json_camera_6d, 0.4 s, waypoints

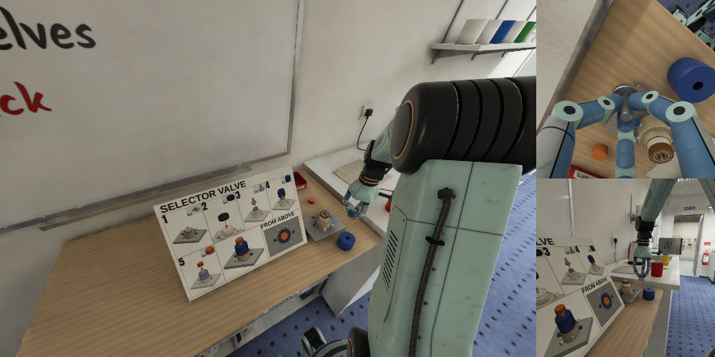R 325 126 677, -1 78 62, -86 31 -40, 6, tips 0 -11 146, 10 6 146, -9 5 147. Base. Camera 609, 0 -78 -63
{"arm": {"position": [0.325, 0.126, 0.677], "rotation": [0.508, 0.540, -0.672, -0.862, 0.308, -0.404], "gripper": 0.006, "thumb": [0.000, -0.011, 0.146], "index": [0.010, 0.006, 0.146], "middle": [-0.009, 0.005, 0.147]}, "base": [0.000, 0.000, 0.000]}

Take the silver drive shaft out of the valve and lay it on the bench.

{"arm": {"position": [0.350, 0.167, 0.709], "rotation": [0.497, 0.538, -0.681, -0.868, 0.306, -0.391], "gripper": 0.000, "thumb": [0.000, 0.000, 0.140], "index": [-0.006, -0.004, 0.136], "middle": [0.008, -0.005, 0.135]}, "base": [-0.001, 0.001, 0.000]}
